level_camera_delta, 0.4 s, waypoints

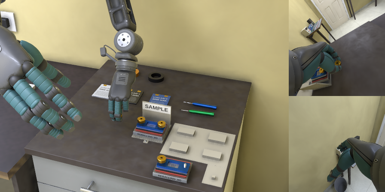R -112 304 485, 68 72 11, 25 -10 -96, 96, tips 15 -12 123, 21 106 124, 4 106 125, -13 107 122. L -84 702 1019, 0 100 0, 18 0 98, 16, tips 15 -31 124, 24 -62 126, 6 -62 125, -10 -43 56. Base. Camera 1547, 0 53 85, 100 1 0

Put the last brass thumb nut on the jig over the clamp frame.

R500500500 L506487493500491500485t502486496i499507498m500507497r500500500 B500500500
